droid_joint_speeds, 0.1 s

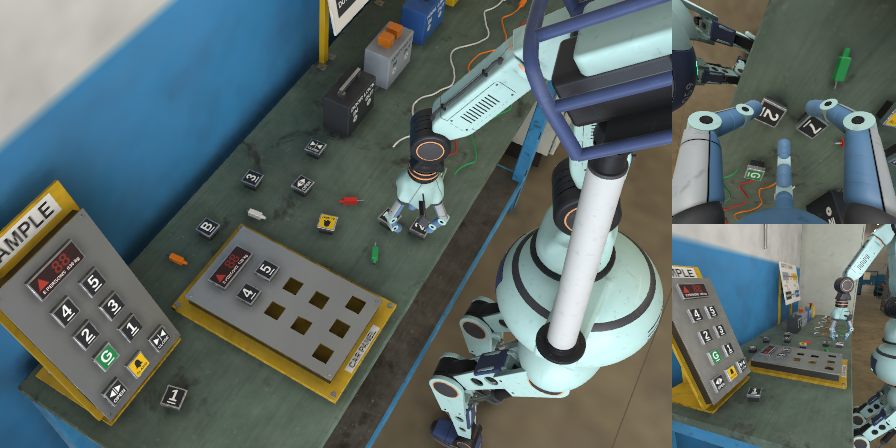R joints -21 -1 140 -5 33 26, 256 105 61, 1 1 -100, 100 -1 1, 57, tips 0 -36 146, 32 18 147, -32 19 147. Torso joints 268. Base. Camera -20 957 1263, 28 -51 -81, -87 -50 2

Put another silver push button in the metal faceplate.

[0.11, -0.09, 0.15, 0.02, -0.06, -0.12, 0.60, 0.000, 0.000, 0.000, 0.000, 0.000, 0.000, 0.000, 0.000, 0.000, 0.000, 0.000, 0.000, 0.00]
